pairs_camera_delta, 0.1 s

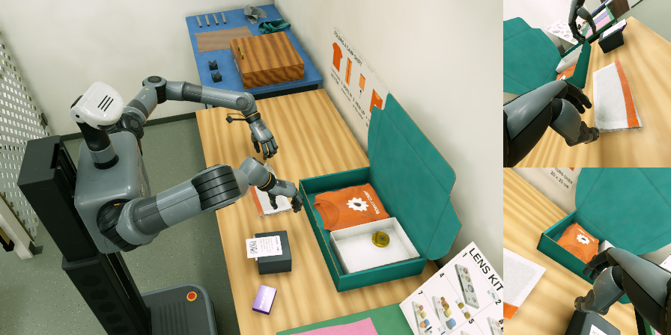R 113 127 1416, 6 74 67, 99 -13 5, 47, tips 16 15 123, 26 79 125, 6 79 125, -15 79 121. L 44 -59 1693, 11 76 64, -59 -46 66, 40, tips 17 -18 124, 26 -75 124, 6 -75 125, -15 -75 121. Base. Camera 1214, -6 -72 -69

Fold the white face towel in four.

R: position x=-2 y=+16 z=-21 rotation rx=+0.8 ry=+1.3 rz=+1.4 grip=+4 thumb thumb_x=+0 thumb_y=-2 thumb_z=+0 index index_x=+0 index_y=+2 index_z=+0 middle middle_x=+0 middle_y=+2 middle_z=+0 ring ring_x=+0 ring_y=+2 ring_z=+0 | L: position x=-5 y=+0 z=+0 rotation rx=+0.0 ry=+4.3 rz=+3.5 grip=+1 thumb thumb_x=+0 thumb_y=+0 thumb_z=+0 index index_x=+0 index_y=+1 index_z=+0 middle middle_x=+0 middle_y=-1 middle_z=+0 ring ring_x=+0 ring_y=-1 ring_z=+0 | base forward=+0 left=+0 turn_left=+0.0
